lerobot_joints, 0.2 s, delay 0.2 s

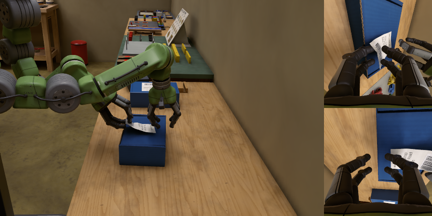R joints -16 20 51 44 138 133 -27, 613 -18 121, 12 16 -98, -99 7 -11, 32, tips 18 -24 147, 18 23 147, -18 24 146, -18 -24 147. L joints -41 -24 44 105 122 107 -4, 476 -6 118, 68 -5 -73, 73 -5 69, 14, tips 19 15 147, 18 -15 147, -18 -15 147, -18 15 146. Torso joints 668. Base. Camera 531 -945 603, 7 91 -42, 100 -6 4
{"right_j1.pos": -15.6, "right_j2.pos": 19.8, "right_j3.pos": 50.6, "right_j4.pos": 44.0, "right_j5.pos": 138.1, "right_j6.pos": 133.0, "right_j7.pos": -27.4, "right_grip.pos": 25, "right_thumb_x.pos": 18.5, "right_thumb_y.pos": -24.3, "right_thumb_z.pos": 146.8, "right_index_x.pos": 18.4, "right_index_y.pos": 23.5, "right_index_z.pos": 146.9, "right_middle_x.pos": -18.4, "right_middle_y.pos": 23.8, "right_middle_z.pos": 146.2, "right_ring_x.pos": -18.4, "right_ring_y.pos": -23.9, "right_ring_z.pos": 146.9, "left_j1.pos": -40.9, "left_j2.pos": -24.2, "left_j3.pos": 44.4, "left_j4.pos": 104.9, "left_j5.pos": 121.7, "left_j6.pos": 106.8, "left_j7.pos": -4.5, "left_grip.pos": 11, "left_thumb_x.pos": 18.8, "left_thumb_y.pos": 15.3, "left_thumb_z.pos": 146.7, "left_index_x.pos": 18.4, "left_index_y.pos": -15.0, "left_index_z.pos": 146.8, "left_middle_x.pos": -18.4, "left_middle_y.pos": -14.6, "left_middle_z.pos": 146.6, "left_ring_x.pos": -18.4, "left_ring_y.pos": 14.8, "left_ring_z.pos": 146.5, "t1.pos": 668.5, "forward.pos": 0.0, "left.pos": 0.0, "turn_left.pos": 0.0}

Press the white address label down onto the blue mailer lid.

{"right_j1.pos": -18.2, "right_j2.pos": 22.5, "right_j3.pos": 51.2, "right_j4.pos": 39.0, "right_j5.pos": 129.4, "right_j6.pos": 134.9, "right_j7.pos": -28.2, "right_grip.pos": 25, "right_thumb_x.pos": 18.5, "right_thumb_y.pos": -24.5, "right_thumb_z.pos": 146.9, "right_index_x.pos": 18.4, "right_index_y.pos": 23.8, "right_index_z.pos": 146.8, "right_middle_x.pos": -18.4, "right_middle_y.pos": 24.1, "right_middle_z.pos": 146.3, "right_ring_x.pos": -18.4, "right_ring_y.pos": -23.9, "right_ring_z.pos": 147.0, "left_j1.pos": -40.8, "left_j2.pos": -22.8, "left_j3.pos": 40.7, "left_j4.pos": 104.8, "left_j5.pos": 123.1, "left_j6.pos": 98.7, "left_j7.pos": 0.3, "left_grip.pos": 11, "left_thumb_x.pos": 18.8, "left_thumb_y.pos": 15.0, "left_thumb_z.pos": 146.5, "left_index_x.pos": 18.4, "left_index_y.pos": -14.0, "left_index_z.pos": 145.8, "left_middle_x.pos": -18.4, "left_middle_y.pos": -14.5, "left_middle_z.pos": 146.7, "left_ring_x.pos": -18.4, "left_ring_y.pos": 14.5, "left_ring_z.pos": 146.5, "t1.pos": 668.5, "forward.pos": 0.0, "left.pos": 0.0, "turn_left.pos": 0.0}
